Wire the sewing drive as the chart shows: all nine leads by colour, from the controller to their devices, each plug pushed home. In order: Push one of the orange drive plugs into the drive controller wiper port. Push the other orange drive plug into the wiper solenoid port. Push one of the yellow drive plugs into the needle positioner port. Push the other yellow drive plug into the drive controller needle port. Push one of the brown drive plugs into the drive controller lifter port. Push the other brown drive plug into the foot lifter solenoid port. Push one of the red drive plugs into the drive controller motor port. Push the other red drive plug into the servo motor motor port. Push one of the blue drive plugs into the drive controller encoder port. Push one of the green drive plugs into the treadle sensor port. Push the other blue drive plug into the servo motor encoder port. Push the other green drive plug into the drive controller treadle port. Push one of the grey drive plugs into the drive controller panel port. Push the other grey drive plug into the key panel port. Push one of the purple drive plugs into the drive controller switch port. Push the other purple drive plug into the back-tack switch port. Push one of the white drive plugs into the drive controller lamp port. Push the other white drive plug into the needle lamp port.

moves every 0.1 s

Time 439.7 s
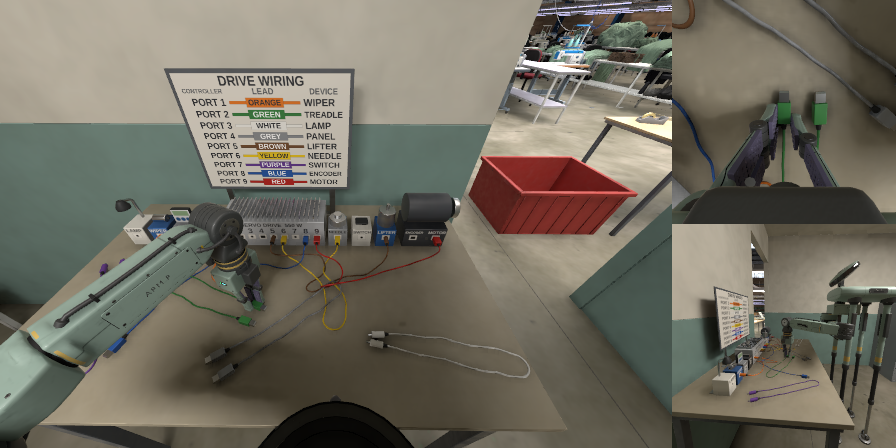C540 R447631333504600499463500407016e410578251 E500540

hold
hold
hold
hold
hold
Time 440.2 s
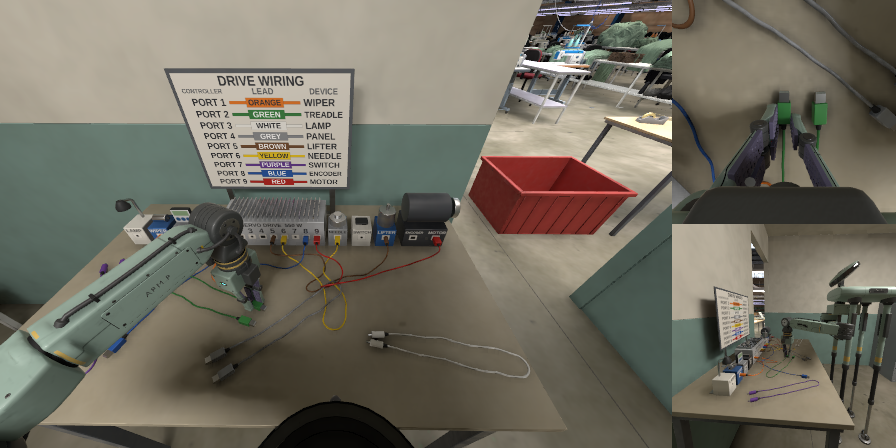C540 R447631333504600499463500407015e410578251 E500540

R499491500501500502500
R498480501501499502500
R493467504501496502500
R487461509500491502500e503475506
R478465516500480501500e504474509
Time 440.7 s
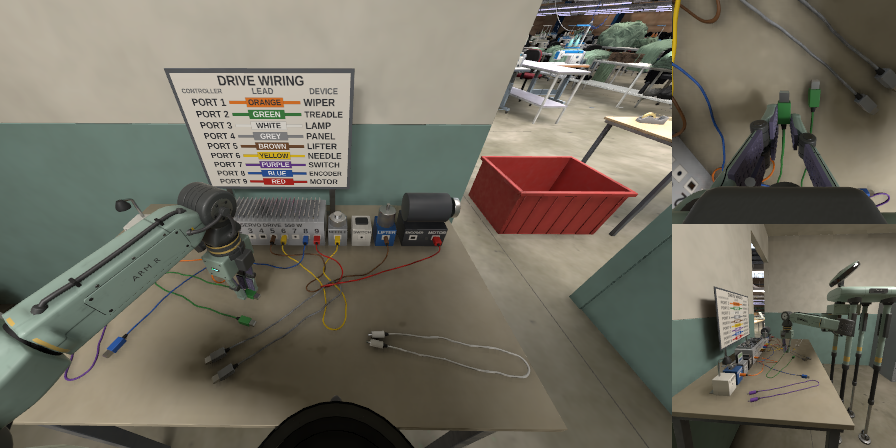C540 R444619335500600500470500405015e410570252 E500540

R470475521500469500500e504480511
R465486523500461499500e503488511
R466496522500459500500e502494510
R467501522501459500500e502495511
R467502523501459500500e503494513
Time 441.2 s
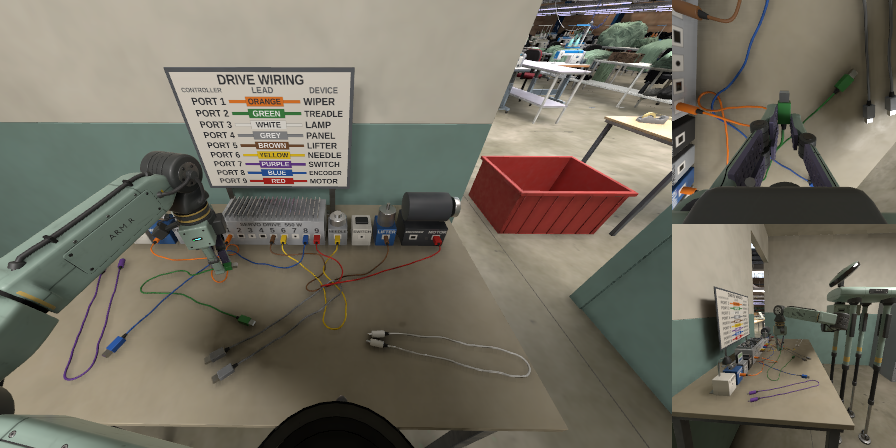C540 R427611346502600500536499407015e412564258 E500540

R467502523501458500500e503496514
R466502522501458500500e503498515
R466502522501458500500e504497516
R467503523501459501500
R468505525501460501500
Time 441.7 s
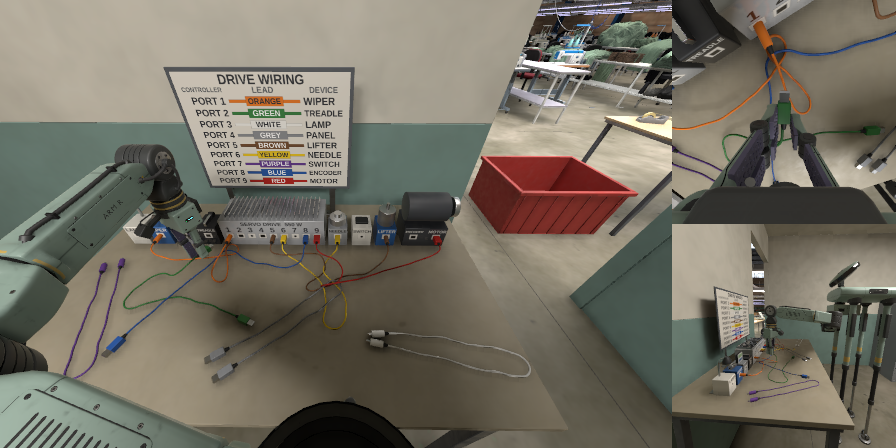C540 R409612359502600502591499460015e414562268 E500540

R470509526502462501500
R479517526501474501500e507506525
R490523526501486501500
R497521521
R499515515
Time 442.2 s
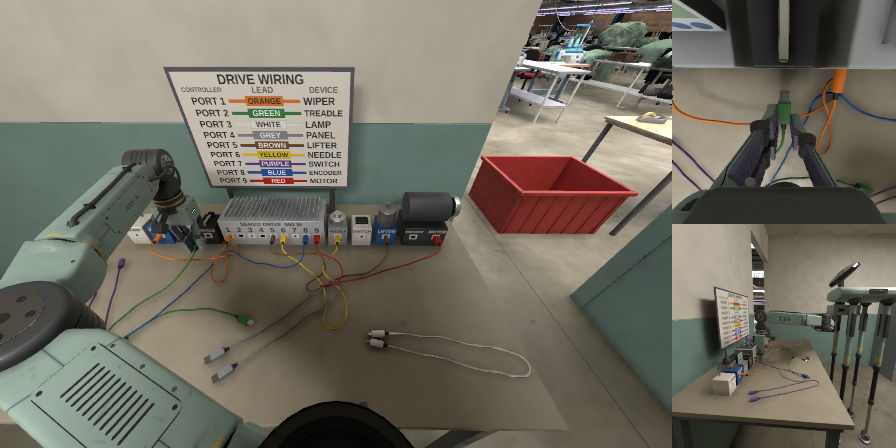C540 R400620372500600504600500500015e418566281 E500540

R500507508
R501504504
R501502502
hold
hold
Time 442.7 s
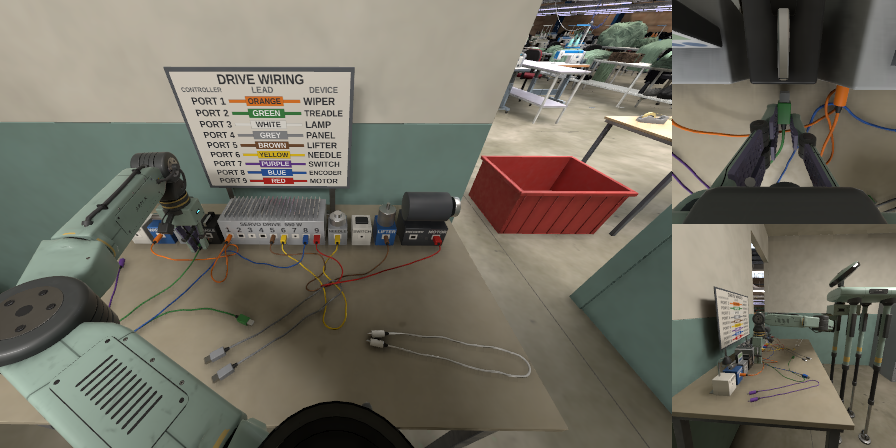C540 R400622374500600504600500499015e418568283 E500540

hold
hold
R499500501500499500500
R499500503
R500500504500499500500
R500500505500499500500
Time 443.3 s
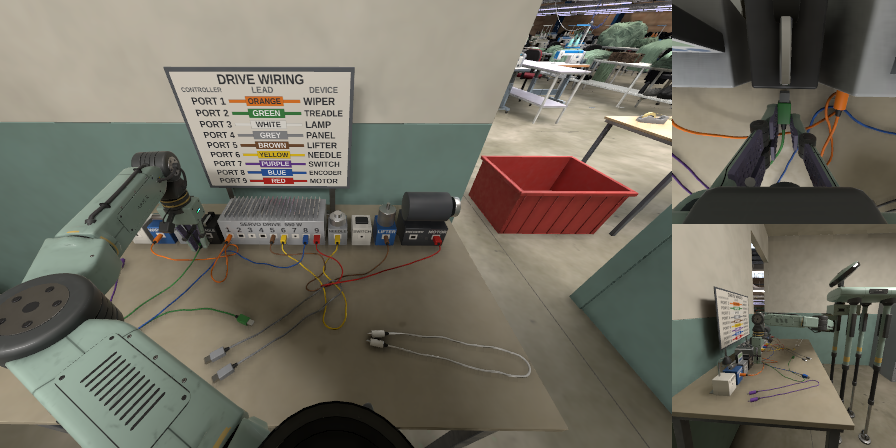C540 R400622376500600504600500500015e419568284 E500540

R500499505
R500500506
R500500506
R500500506
R500500506
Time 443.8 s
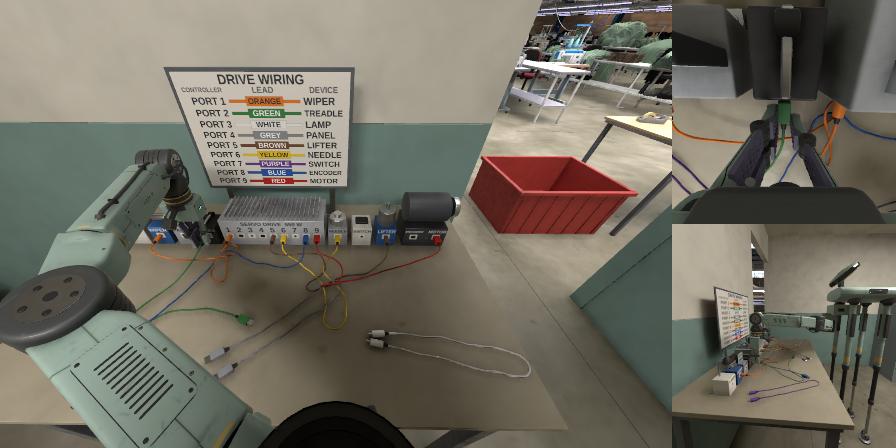C540 R400622378500600504600500501015e420568288 E500540

R500500507
R500500507
R500500508
R500500510
R500500511
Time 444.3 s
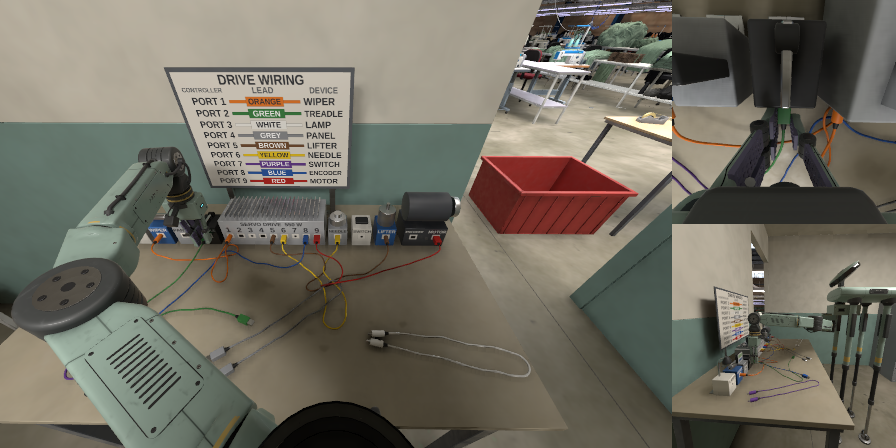C540 R400622380500600503600500501015e422569292 E500540

R500500511
R500500512
R500500515
R500500517
R500501500501500500500
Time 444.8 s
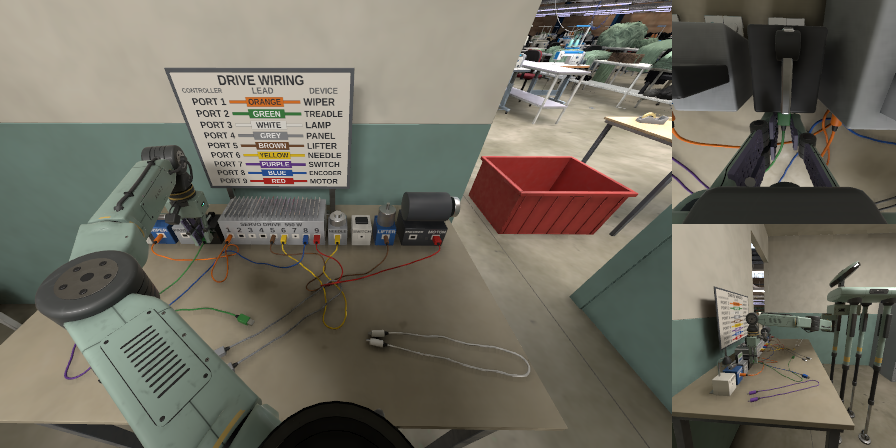C539 R400622382501600500600499501015e424569296 E500540

hold
hold
hold
hold
hold
R500501499
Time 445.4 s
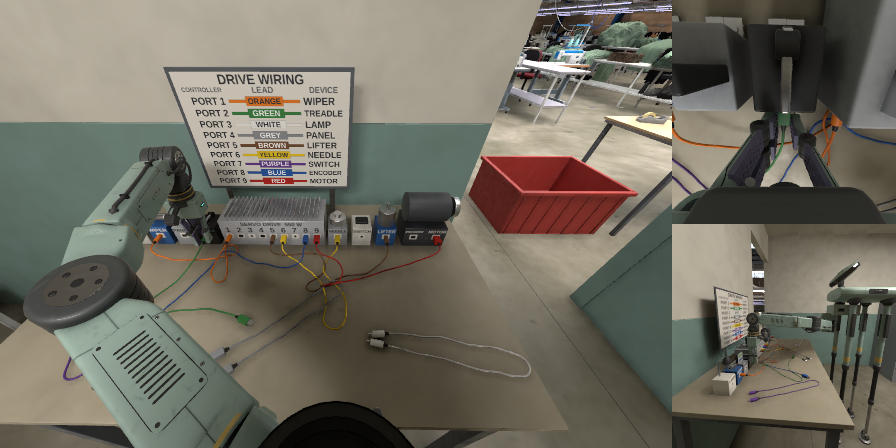C540 R400622381501600501600499501015e423569293 E500540

R500501498
hold
hold
R500501499499500500510
R500501499499500500507
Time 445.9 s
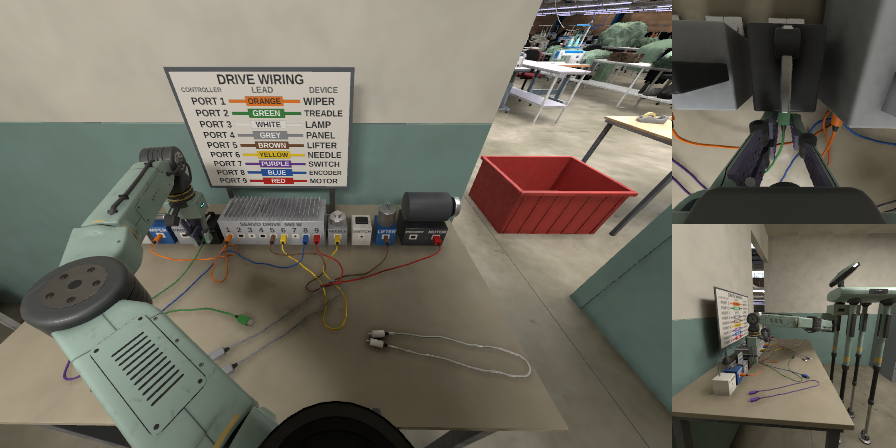C540 R400623381500600502600500501018e423569293 E500540

hold
R500499500
R500497500
R500493500
R500487499
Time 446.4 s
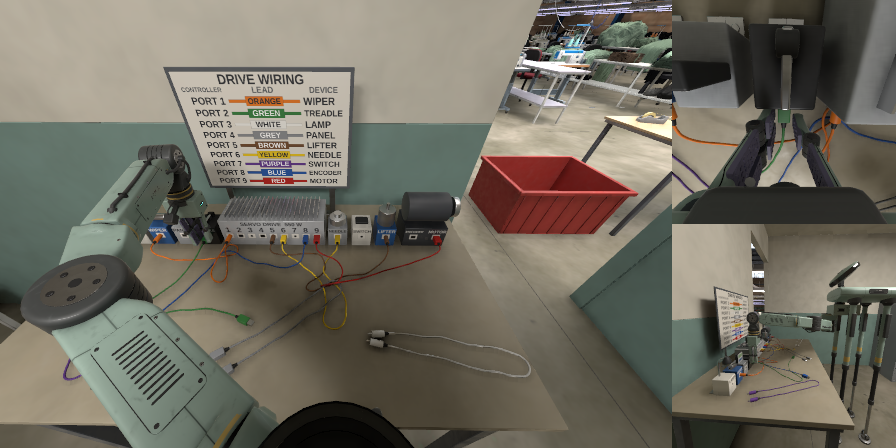C540 R400621380501600501600499501022e423569293 E500540

R500481496
R499480492
R499482489
R500490493
R500497497
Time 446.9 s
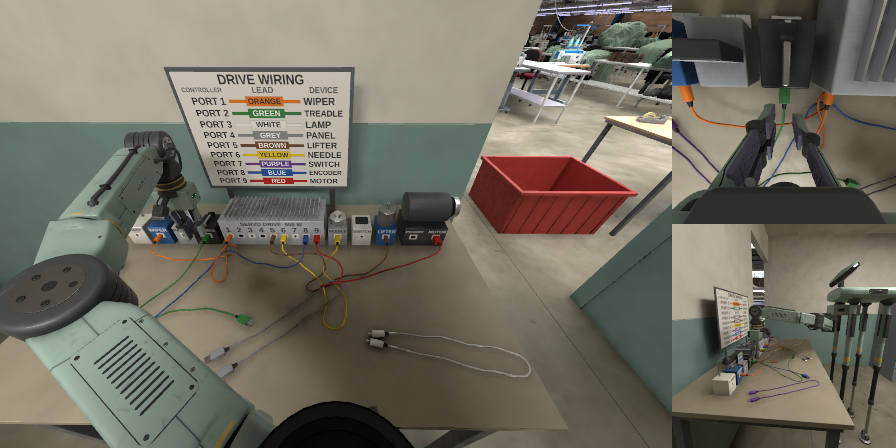C540 R400613377500600501600500501022e422565290 E500540

R500500500e501496501
hold
hold
R499500491499498500534
R497499480499494500500
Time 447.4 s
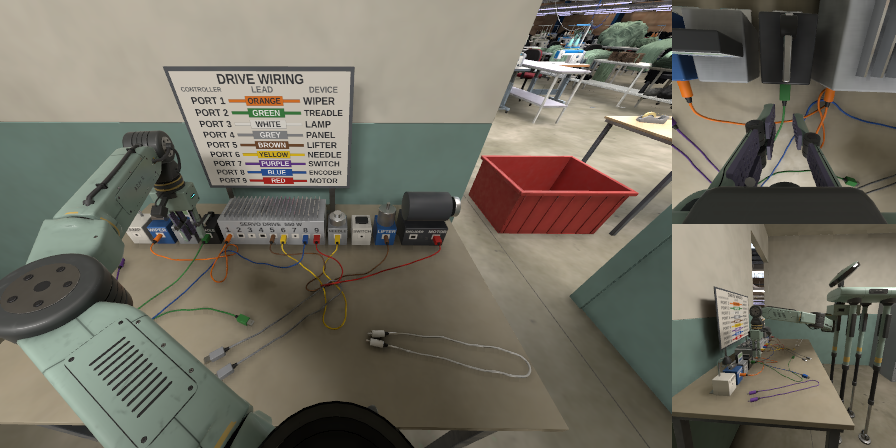C540 R399612374500600500600500503025e422563288 E500540

R495497467499489500500
R493497458498484500500e485493459
R492498455498474500500
R491498458498465500500
R491498464499459500500e493494467
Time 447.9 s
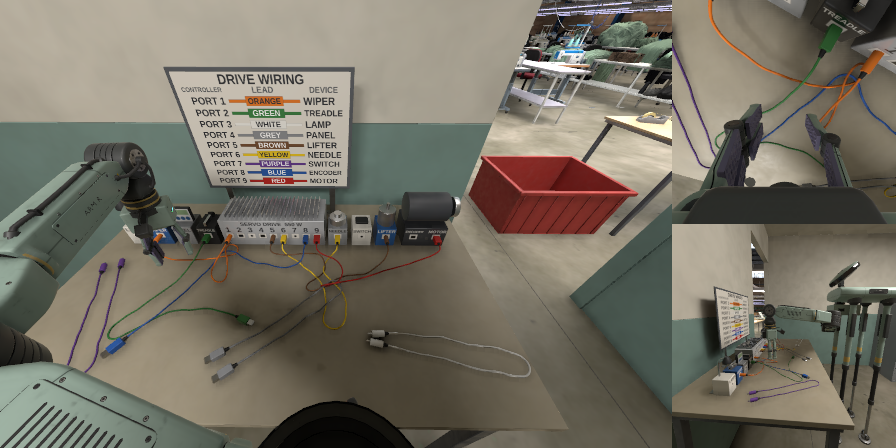C540 R396611355500600498592501540056e414561268 E500540

R492499471499457500500e496493474
R492499477499456500500e498493479
R492499480500457500500e499493481
R492500480500456500500e499494481
R493500480499457501500e500494482
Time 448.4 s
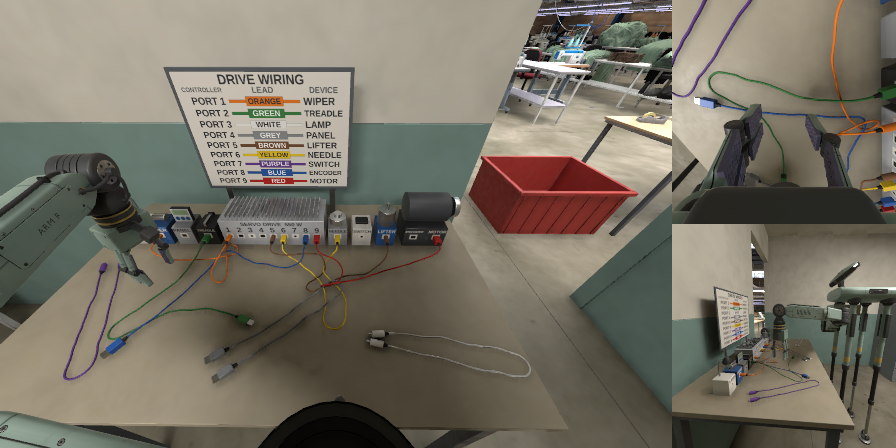C540 R391611341501600498527501596056e413558256 E500540

R492499479499457501500e501492482
R492500479500457501500e501492482
R492500480500456501500e502492482
R493499480500457500500e502492483
R493499480500457500500e503492483
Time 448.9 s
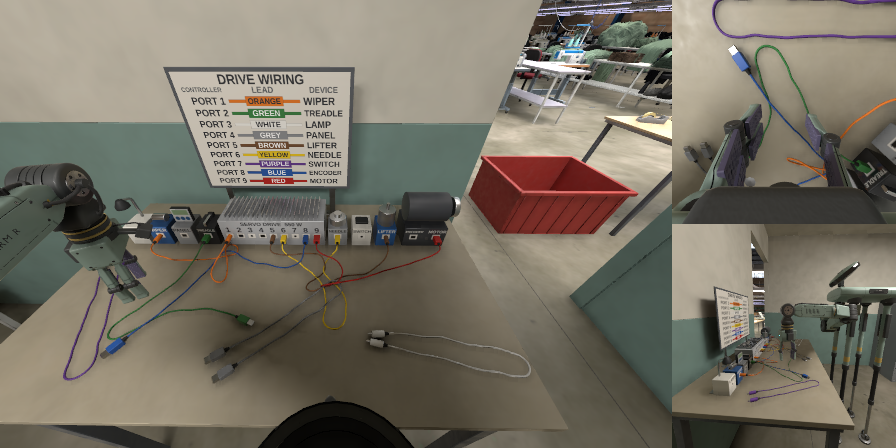C540 R387611330501600498450502586056e414553246 E500540

R492500479500456501500e503492483
R492502478499457501500e504492483
R491504476499459501500e505491481
R491509473500465501500
R491513472500472500500
